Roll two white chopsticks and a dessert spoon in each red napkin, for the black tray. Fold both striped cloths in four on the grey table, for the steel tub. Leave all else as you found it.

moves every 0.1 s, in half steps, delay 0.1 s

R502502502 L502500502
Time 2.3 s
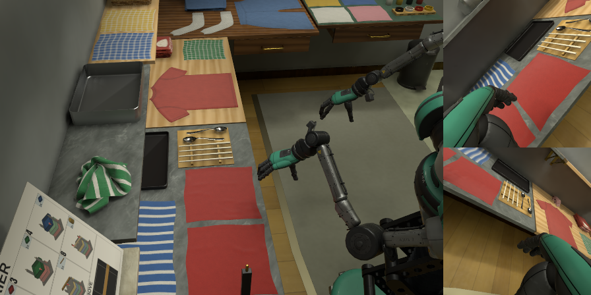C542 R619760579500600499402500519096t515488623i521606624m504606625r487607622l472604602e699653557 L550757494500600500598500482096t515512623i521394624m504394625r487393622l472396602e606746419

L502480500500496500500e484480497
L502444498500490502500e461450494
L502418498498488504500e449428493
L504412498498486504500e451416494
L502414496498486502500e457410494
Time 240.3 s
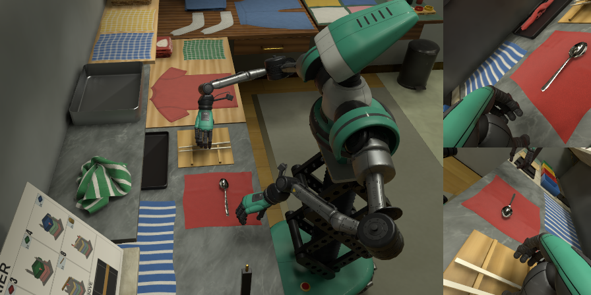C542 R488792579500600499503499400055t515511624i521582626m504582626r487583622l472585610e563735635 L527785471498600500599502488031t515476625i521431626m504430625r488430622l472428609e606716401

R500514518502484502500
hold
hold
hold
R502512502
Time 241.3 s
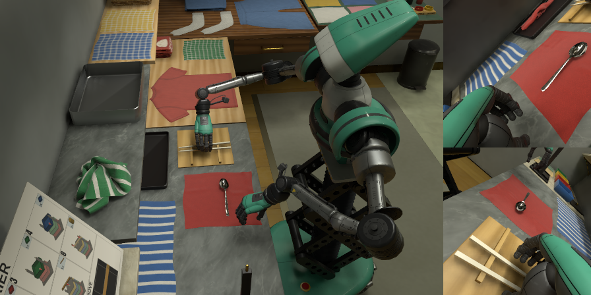C542 R487800582500600500513500401055t515511624i521582626m504582626r487583622l472585610e561737632 L527785471498600500599502488031t515476625i521431626m504430625r488430622l472428609e606716401

R504516502
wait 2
Rt500501500r500498500l500499500
Rt500506500i500498500m500498500l500498500
Rt500503500l500499500
Ri500499500m500499500r500497500l500497500
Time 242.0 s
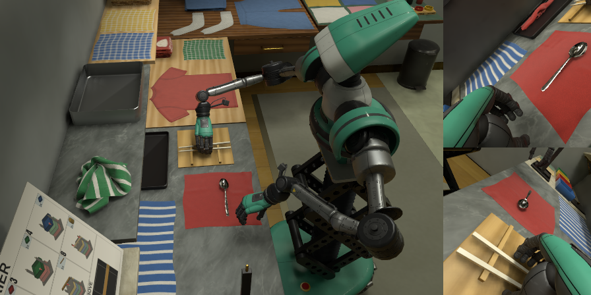C542 R487802582500600500513500401051t515515624i521580626m504581626r487581622l472583610e561738631 L527785471498600500599502488031t515476625i521431626m504430625r488430622l472428609e606716401

Rt500506500i500496500m500497500
Rt500501500i500499500m500499500
Rt500505500i500496500m500498500
Rt500498500i500499500
Rt500501500i500497500m500497500r500497500l500499500
Rt500503500l500497500
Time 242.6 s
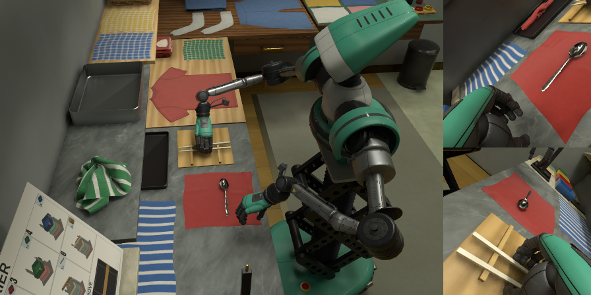C542 R487802582500600500513500401045t515517624i521577626m504578626r487578622l473580610e561738631 L527785471498600500599502488031t515476625i521431626m504430625r488430622l472428609e606716401

Rt500501500i500497500r500498500l500500499
Rt500501500r500497500l500496500
Rt500505499i500495499m500497499l500497500
Rt500501500i500498500m500499500
Rt500505500i500497500m500498500r500497500l500496500
Rt500500501m500498500l500499500
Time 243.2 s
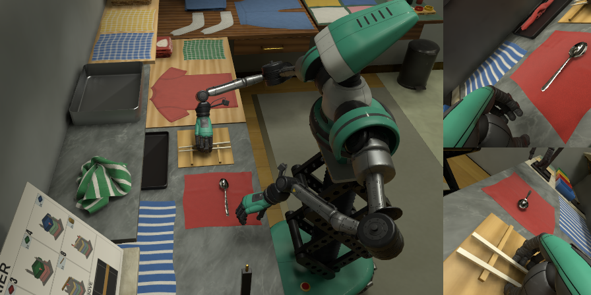C542 R487802582500600500513500401037t515522624i521572625m504574625r487574622l473576609e561738631 L527785471498600500599502488031t515476625i521431626m504430625r488430622l472428609e606716401

Rt500501500m500499500l500498500
Rt500505499i500496499m500497499
Rt500503500i500498500m500495500r500497500l500497500
Rt500503500m500499500
Rt500499500m500499500r500498500
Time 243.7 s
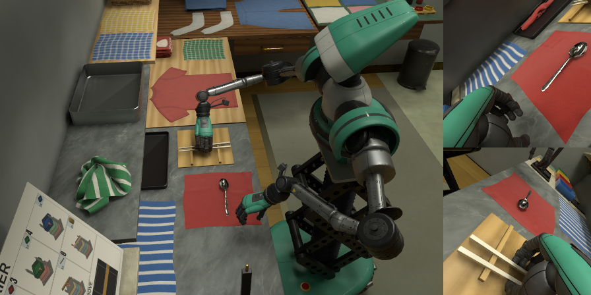C542 R487802582500600500513500401028t515526624i521568625m504570625r487570622l473572609e561738631 L527785471498600500599502488031t515476625i521431626m504430625r488430622l472428609e606716401

Rt500501500i500499500
Rt500505499i500497499m500498500r500498500l500497500
Rt500502500i500498500m500496500
Rt500502500i500498500m500499500r500498500
Rt500499500m500499500
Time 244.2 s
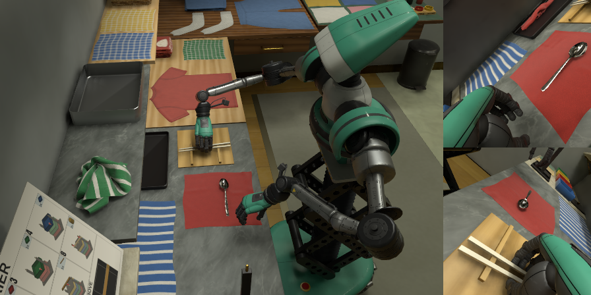C542 R487802582500600500513500401024t515528624i521566625m504568625r487567622l473569609e561738631 L527785471498600500599502488031t515476625i521431626m504430625r488430622l472428609e606716401

Rt500501500r500497500l500497500
Rt500505499i500498499m500498500
Rt500502500i500498500m500496500
Rm499500500
Rt500498501i501500501m500499500
Rt500499500
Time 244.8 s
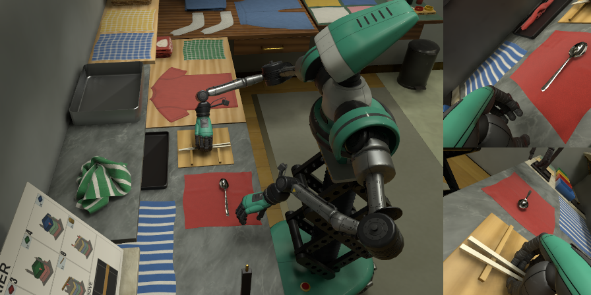C542 R487802582500600500513500401019t515530624i521564625m504566625r487564622l473566609e561738631 L527785471498600500599502488031t515476625i521431626m504430625r488430622l472428609e606716401

Rt500505499i500498499m500498500
Rt500499500i500499500m500501500
Rt500503500i500497500m499500500r500498500l500498500
Rt500499501i500499500m500498500
Rm500499500
Rt500504499i500497499m500498500
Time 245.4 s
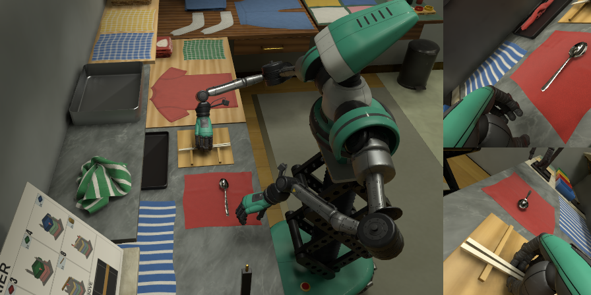C542 R487802582500600500513500401016t515532624i521562625m504565625r487563622l473564609e561738631 L527785471498600500599502488031t515476625i521431626m504430625r488430622l472428609e606716401

Rt500499500i500501500m500500501
Rt500504499i500499500m500499500
Rt500499501m500498500r500498500l500497500
Rt500499500i500501500m500499499r500497500
Rt500503499i500499499m500498499
